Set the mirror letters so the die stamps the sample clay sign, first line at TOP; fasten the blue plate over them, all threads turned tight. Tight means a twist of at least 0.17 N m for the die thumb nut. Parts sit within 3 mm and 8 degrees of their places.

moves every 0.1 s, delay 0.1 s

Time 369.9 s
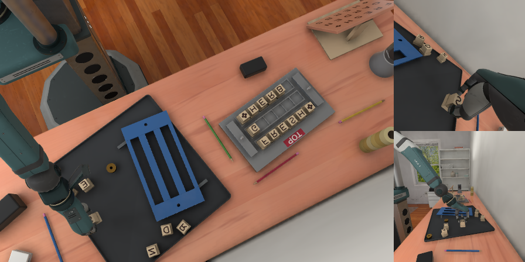C576 R430755247501600497542497409014t515525625i515563625m507543573e391637325

R496453511500497502500
R494450515500496503500
R493447520499495503500
R492447522500495503500
R492452521500495504500
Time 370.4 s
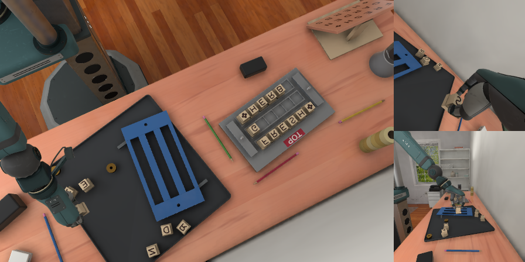C576 R427730254497600495547497412014t515525625i515563625m507543573e385621337

R493458518500496503500
R495469513500497502500
R497480509500498502500
R499491504
R500497501
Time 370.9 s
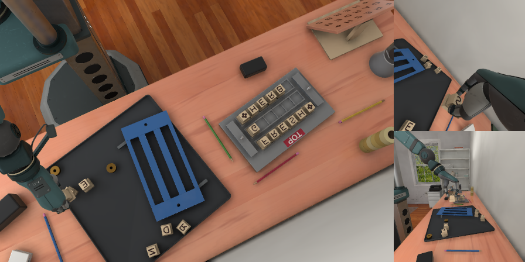C576 R424713261493600494552499415014t515525625i515563625m507543573e379610351

hold
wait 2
B497500500
B492500500
B485500500
B478500500
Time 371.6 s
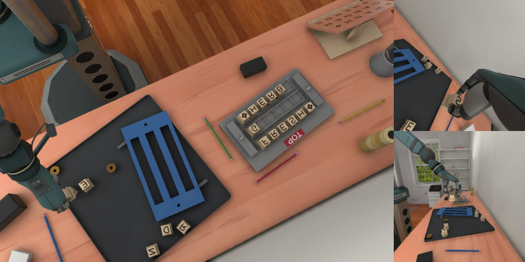C576 R425713262494600495552499415014t515525625i515563625m507543573e380609352

B471500500
B465500500
B459500500
B454500500
B448500500
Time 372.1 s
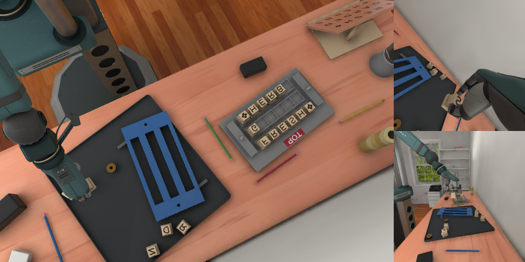C576 R439713269493600495552499415014t515525625i515563625m507543573e394609359

B444500500
B439500500
B435500500
B431500500
B429500500
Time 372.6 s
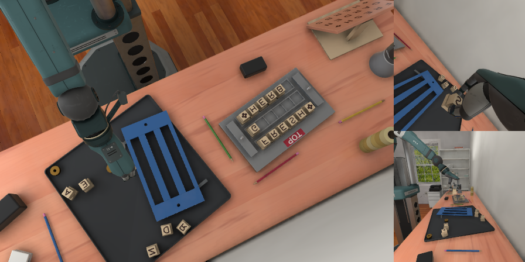C576 R465713282493600495552499415014t515525625i515563625m507543573e420609372

B426500500
B424500500
B423500500
B422500500
B422500500
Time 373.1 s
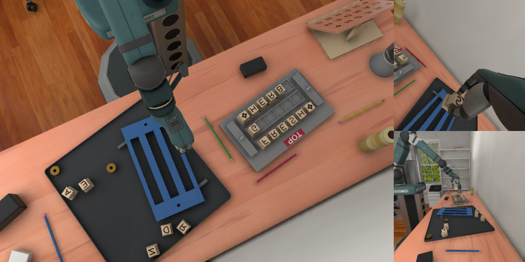C576 R499713299493600495552499415014t515525625i515563625m507543573e454609389

B422500500
B423500500
B424500500
B426500500
B429500500
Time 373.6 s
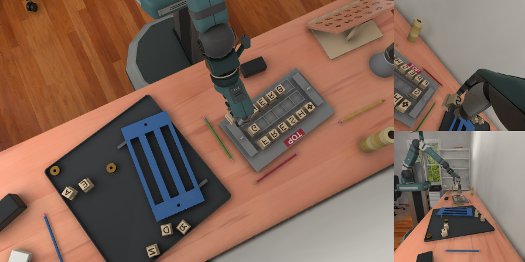C576 R535713316493600495552499415014t515525625i515563625m507543573e489609407

B433500500
B436500500
B440500500
B444500500
B449500500
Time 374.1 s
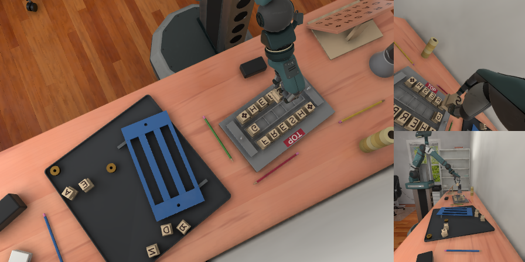C576 R565713332493600495552499415014t515525625i515563625m507543573e520609422

B454500500
B460500500
B467500500
B473500500
B479500500
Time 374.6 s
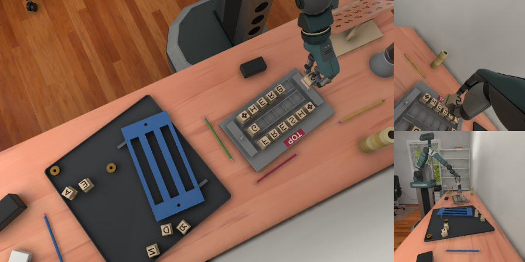C576 R585713342493600495552499415014t515525625i515563625m507543573e540609432

B485500500
B492500500
hold
hold
hold
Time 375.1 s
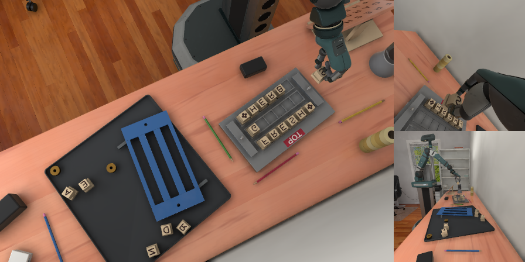C576 R591713345493600495552499415014t515525625i515563625m507543573e546609435

R500499501500500500500
hold
R500500500
hold
hold
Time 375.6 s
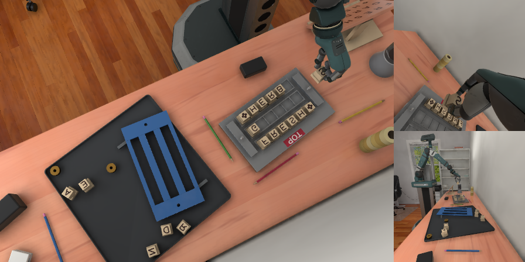C576 R591713345493600495552499415014t515525625i515563625m507543573e546609435

hold
R497506503t500503499m500500499
R494514507499500500500t500504499i500498500m500500498
R490526512498500499500i500497499
R486536517497500499500m500500498
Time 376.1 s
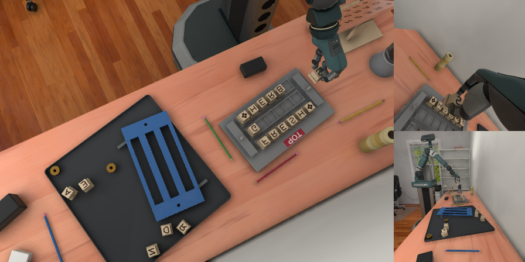C576 R590717346493600494552498415013t515526624i515564626m507543572e546609435

R483546520496500499500i501496499
R483551521496501499500m500500498
R485551518497501499500
R489547513498500500500
R493543507498500500500
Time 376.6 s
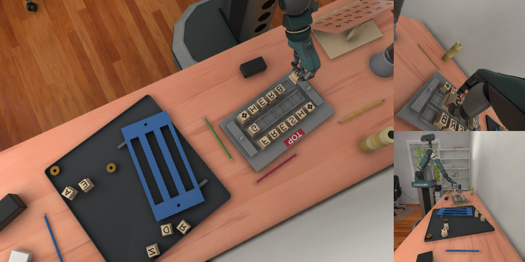C576 R582741355495599488551492414013t515526624i516563625m507543569e548614428

R497540503
R499533501
R500523501
R500511501
hold
